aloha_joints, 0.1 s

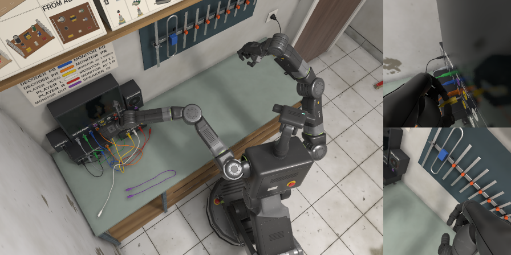R joints 150 -1 -71 45 -83 99 -155, 500 58 529, 0 0 -100, 87 50 0, 8, tips 18 31 106, 18 64 108, 7 43 74, -10 40 66, -22 39 60. L joints 120 18 96 66 -102 -40 35, 495 780 180, 46 18 -87, 36 -93 0, 0, tips 17 -35 106, 19 -56 108, 6 -45 63, -11 -43 56, -22 -42 51. Torso joints 135. Base. Camera -269 607 1604, 41 -17 -89, -27 -96 6
[2.088, 0.316, 1.677, 1.159, -1.780, -0.701, 0.611, 0.00, 0.017, -0.035, 0.106, 0.019, -0.056, 0.108, 0.006, -0.045, 0.063, -0.011, -0.043, 0.056, -0.022, -0.042, 0.051, 2.612, -0.012, -1.237, 0.779, -1.440, 1.728, -2.702, 0.08, 0.018, 0.031, 0.106, 0.018, 0.064, 0.108, 0.007, 0.043, 0.074, -0.010, 0.040, 0.066, -0.022, 0.039, 0.060, 0.135, 0.000, 0.000, 0.000]

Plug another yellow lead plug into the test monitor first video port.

[2.065, 0.326, 1.662, 1.125, -1.794, -0.717, 0.681, 0.00, 0.018, -0.044, 0.101, 0.021, -0.048, 0.102, 0.006, -0.045, 0.062, -0.011, -0.043, 0.055, -0.022, -0.042, 0.051, 2.612, -0.012, -1.237, 0.779, -1.440, 1.728, -2.702, 0.09, 0.018, 0.031, 0.106, 0.018, 0.064, 0.108, 0.007, 0.043, 0.074, -0.010, 0.040, 0.066, -0.021, 0.039, 0.060, 0.135, 0.000, 0.000, 0.000]
